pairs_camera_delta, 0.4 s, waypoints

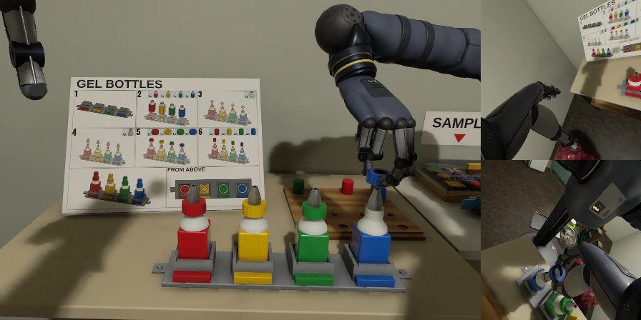R 201 17 535, -2 95 31, 39 29 -88, 28, tips 15 25 124, 24 68 126, 7 67 125, -10 42 56, -22 42 51. L -180 -64 278, -2 95 31, 75 22 -62, 96, tips 15 12 123, 21 -106 124, 4 -106 125, -13 -107 122, -28 -104 102. Base. Camera 351, 2 -95 -31

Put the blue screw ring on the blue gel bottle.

R: position x=+0 y=+15 z=+4 grip=-15 thumb thumb_x=+2 thumb_y=+17 thumb_z=-4 index index_x=-1 index_y=-9 index_z=-2 middle middle_x=+0 middle_y=-8 middle_z=-3 ring ring_x=+0 ring_y=+0 ring_z=+0 little little_x=+0 little_y=+0 little_z=+0 | L: position x=+0 y=+0 z=+0 | base forward=+0 left=+0 turn_left=+0.0
